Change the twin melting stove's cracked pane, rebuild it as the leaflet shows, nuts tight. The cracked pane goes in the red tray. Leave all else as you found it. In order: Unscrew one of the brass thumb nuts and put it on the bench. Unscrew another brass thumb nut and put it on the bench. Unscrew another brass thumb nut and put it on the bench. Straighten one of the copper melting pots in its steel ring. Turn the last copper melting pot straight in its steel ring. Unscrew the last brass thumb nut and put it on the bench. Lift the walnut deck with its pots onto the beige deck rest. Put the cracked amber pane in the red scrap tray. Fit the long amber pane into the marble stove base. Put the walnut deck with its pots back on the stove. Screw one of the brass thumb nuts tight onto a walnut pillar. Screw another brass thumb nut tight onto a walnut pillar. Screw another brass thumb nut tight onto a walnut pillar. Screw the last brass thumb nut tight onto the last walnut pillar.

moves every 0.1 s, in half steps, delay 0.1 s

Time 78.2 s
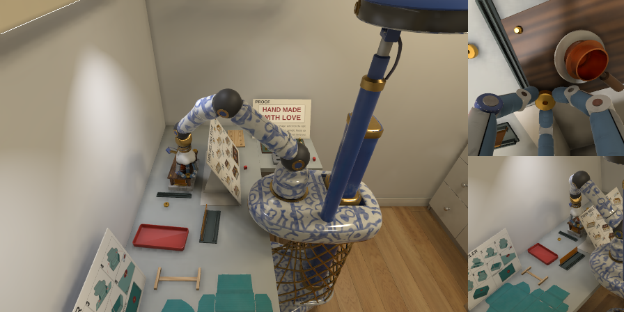C538 R449724496500600500572500570020t500481647i515509646m484509647e498610456

R501498499499392501500t500508496i491494495m511493495
R501500499500392500500t500509496i491493495
R500498500500392500500m511493494
R500498500499392501500i489494494
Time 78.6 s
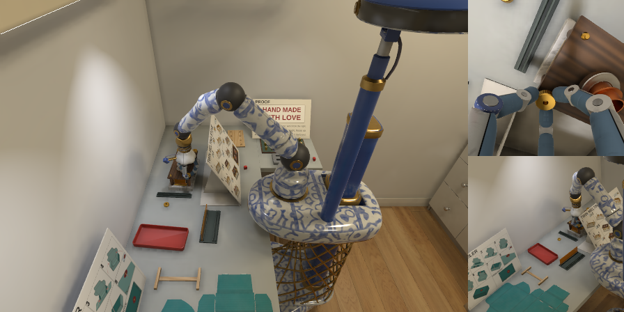C538 R449724496500600500497500600020t500482646i515509646m485509647e500607463

R500498500497392500500
R500498500500392500500
R500498500500392500500
R500498500500392500500
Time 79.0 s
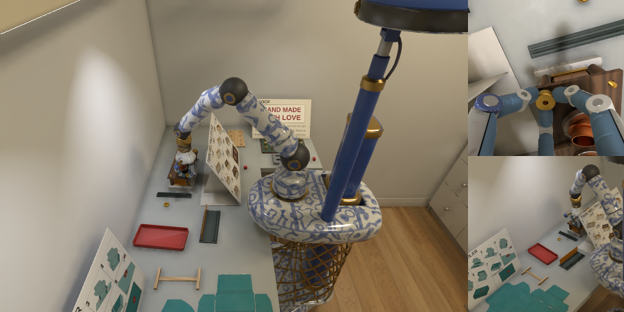C538 R449724496500600500424500565020t500482646i515509646m484509647e503606471

R501498501499392501500
R501498501499392501500
R500498500500392500500
R500498500500392500500
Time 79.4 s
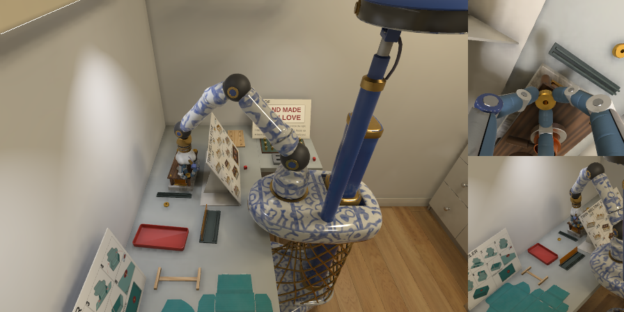C538 R449724496500600500401500488020t500482646i515509646m484509647e506605478

R500498500500392500500
R501498501500392500500
R500498500500392500500
R500498500500392500500
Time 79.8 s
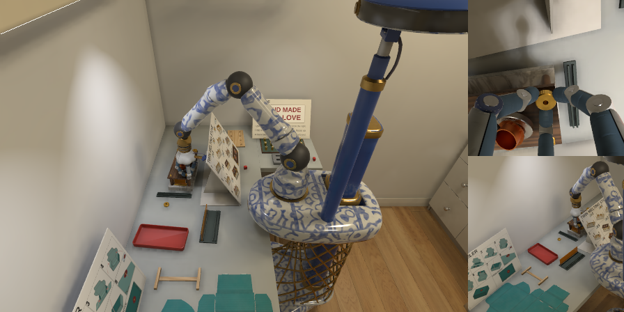C538 R449724496500600500442500419020t500482646i515509646m485509647e508606485

R500498500499392501500
R500498500499392501500
R499498501500394500500
R499498501500414500500
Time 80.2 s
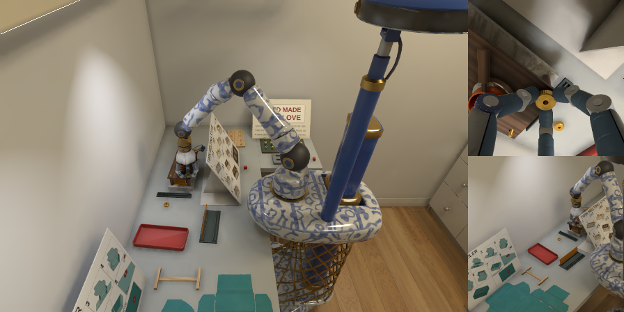C538 R449724496500600500521500402020t500482646i515509646m485509647e510608492

R500498500500440500500
R500498500500468500500
hold
Rt500505498i493495497m507494497
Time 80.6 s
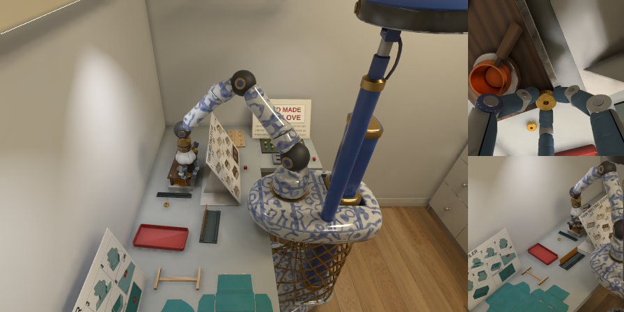C538 R449724496500600500556500417020t500482646i515509646m485509647e512609496

Rt500506497i492495496m508494496
Rt500504498i494496497m505496497
Rt500501499i498499499m502498499
Rt500499500i500500499m500500499
Rt500499500i501501500m499500500
Rt500498500i501501500m499501500
Rt500498500i502501500m498501500
Rt500496500i503502500m496502500
Rt500497500m497502500
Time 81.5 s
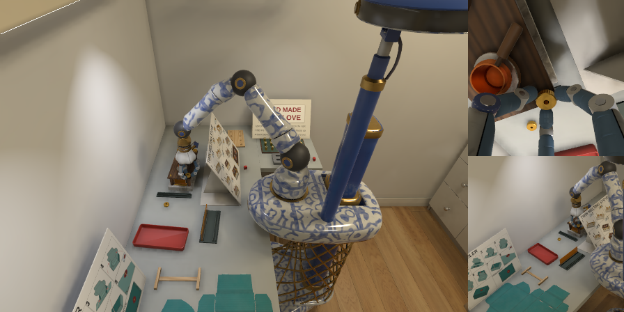C538 R449724496500600500556500417026t500479646i518511647m482511647e512609496

Ri503501500m497501500
Rt500499500
R500500500500504500500
R500498500500522500500
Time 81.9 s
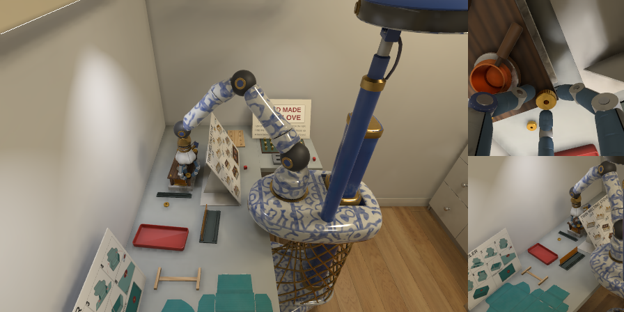C538 R449724496500600500556500417032t500476646i521512647m479512647e512609496

R500496500500546500500t500499500
R500498500500576500500
R500500500500598500500
R500500500500606500500
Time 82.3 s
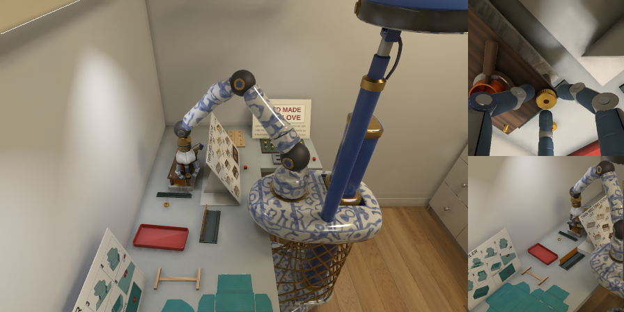C538 R449724496500600500514500401033t500475646i521512647m479512647e511608493

R500498500500608500500
R500498500500608500500
R500500500500608497500
R500500500500608497500
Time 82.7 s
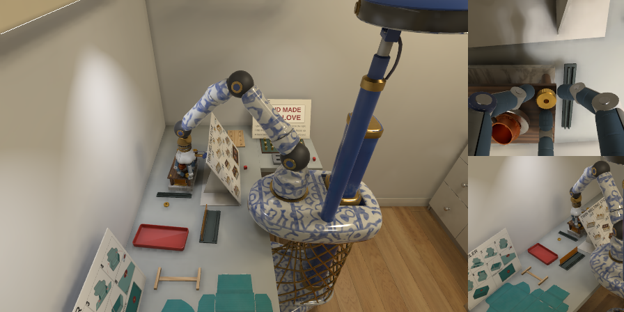C538 R449724496500600500437499423033t500475646i521512647m479512647e509606486

R500500500500608500500
R501500499500608500500
R501500499501608499500
R500500500501608499500
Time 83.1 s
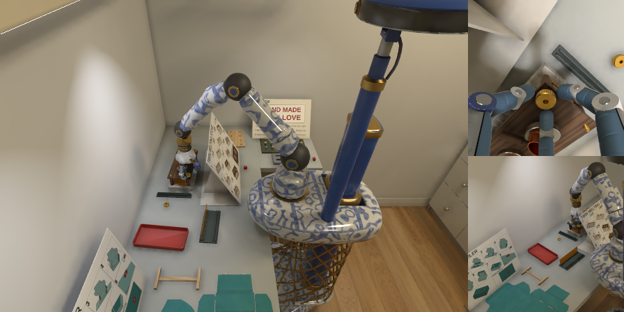C538 R449724496500600500400500495032t500475646i521512647m480512647e506605479

R499500501500608500500
R500500500500608500500
R500500500500608500500
R501500501500606500500
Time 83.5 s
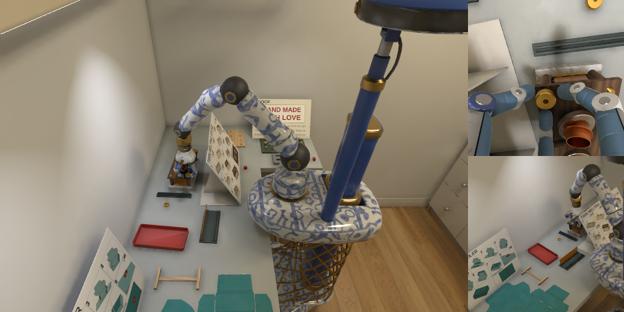C538 R449724496500600500429500571033t500475646i521512647m479512647e504606472

R501500501501608499500
R500500500501608499500
R499500499500608500500
R500500500500608500500
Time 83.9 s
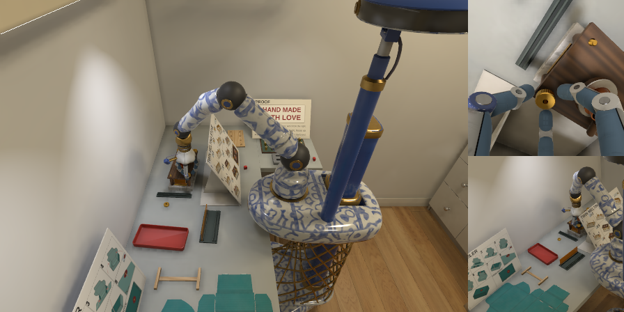C538 R449724496500600500504500600033t500475646i521512647m479512647e501607464

R501500501501608499500
R501500501501608499500
R500500500500604500500i501502501
R500502500500584500500
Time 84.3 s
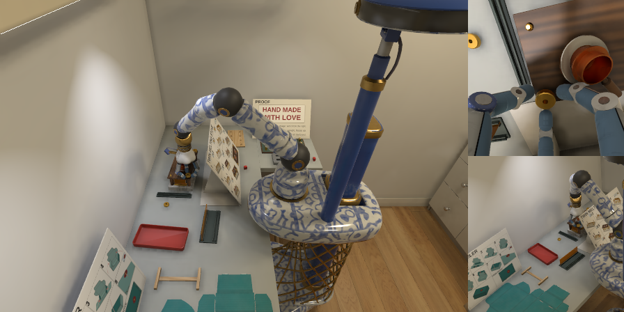C538 R449724496500600500577500564032t500475646i521512646m479512647e498609457

R500502500500560500500t500502500i498499500m503499500
R500502500500532500500t500508500i495497500m505498500
Rt500510501
Rt500504500i495497500m505497500
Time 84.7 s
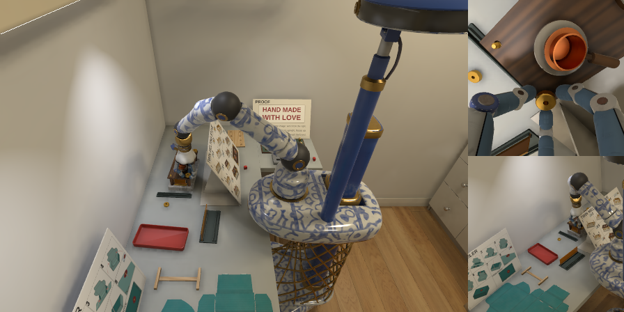C538 R449724496500600499595501531026t500480646i518511647m482511647e497611453

Rt500499500i495497500m505497500
R503500500501500499500t500504498i497498498m503498498
Rt500508497i494496496m506496496
R500500500500500500500t500511496i491496495m509495495
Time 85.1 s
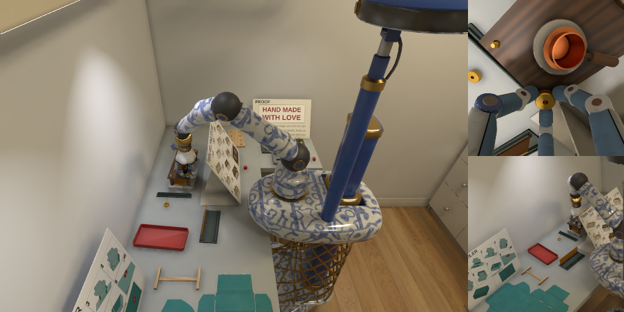C538 R449724496500600500595500531021t500481647i516509647m484509647e497611453

R500500500500496500500t500509497i492497497m507496497
R501498501500476500500t500508497m507495497
R501498501500452500500t500508497i492495496m508494496
R501500501500424500500t500509496i491494495m510494495
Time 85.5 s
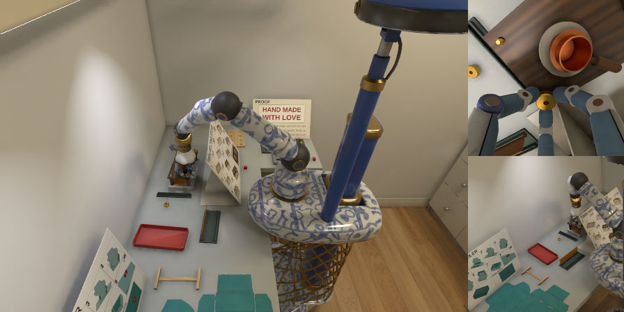C538 R449724496500600500590500543020t500483647i515510647m483509647e497611454

R501500499499402501500t500510495i491493494m512495494
R501498499499394501500i492493495
R501498501500392500500t500510496
R501498501500390500500i491493495
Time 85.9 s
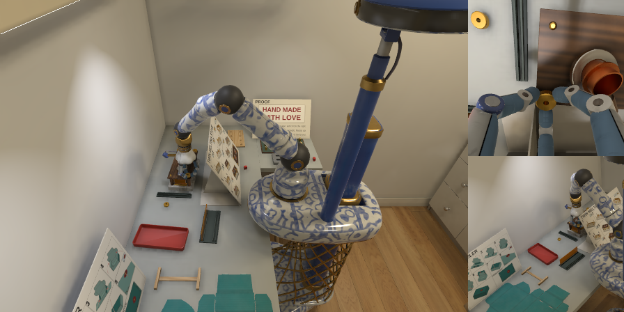C538 R449724496500600500538500592019t500483647i515509646m484509646e499608460

R501498501500390500500
R501500501500392500500
R501498501499392501500
R501498501499392501500
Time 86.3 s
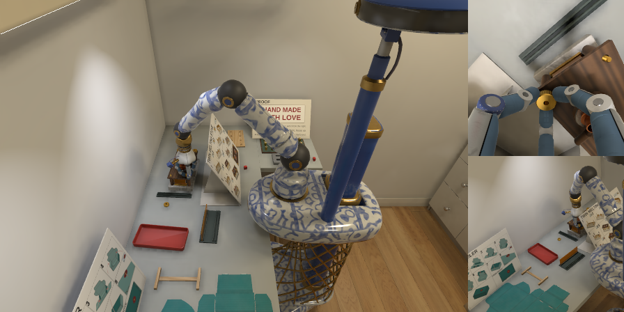C538 R449724496500600500457500590019t500483647i515509646m485509646e502606467

R499500501500392500500
R499498501500392500500i490493495m510494495
R499498501500392500500
R499500501500392500500
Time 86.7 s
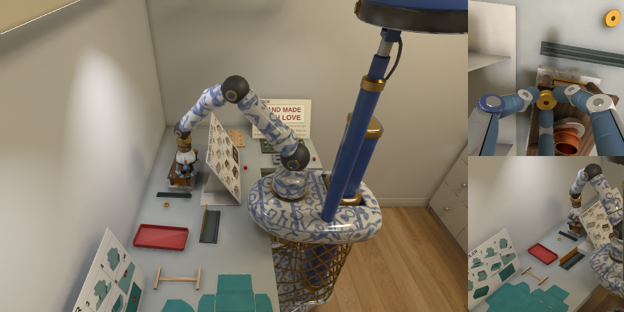C538 R449724496500600500404500529019t500483647i516509646m485509646e504606474

R500500500499392501500
R500498500499390501500
R499498501500390500500
R499500501500392500500
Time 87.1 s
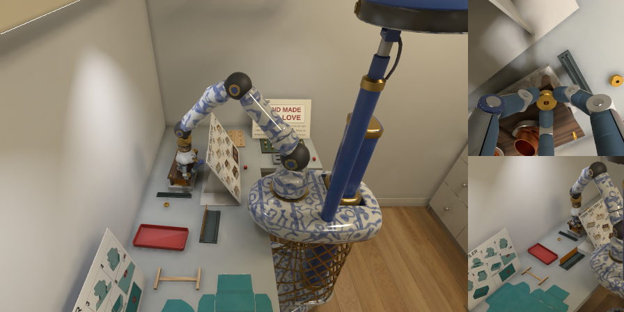C538 R449724496500600500414500449019t500483647i516509646m485509646e507606481

R499500499499392501500
R499498499499392501500
R499498499500392500500
R499500499500392500500
